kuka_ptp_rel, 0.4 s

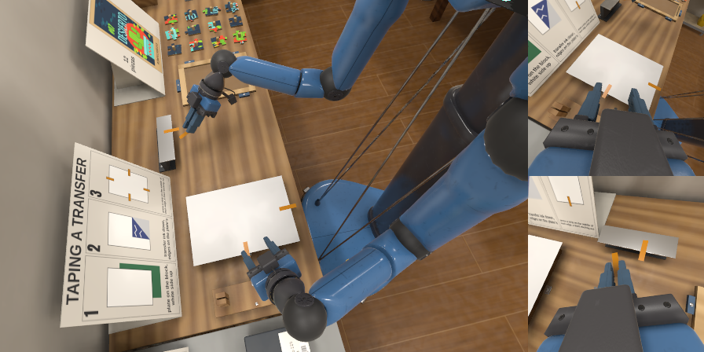R joints 16 6 102 31 -73 -42, 595 -250 104, 64 33 -69, 45 -89 -1, 11. L joints 23 -1 117 55 -108 -69, 451 185 162, 28 -72 -63, -93 -37 0, 50. Torso joints 692. Base. Camera 428 371 883, -3 -46 -89, -98 18 -6

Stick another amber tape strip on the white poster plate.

R: PTP_REL {A1 -2.85, A2 1.02, A3 -1.30, A4 8.92, A5 -13.16, A6 -14.41}
R: GRIP(8.7)
L: PTP_REL {A1 6.65, A2 -7.70, A3 13.55, A4 -2.82, A5 2.19, A6 9.11}
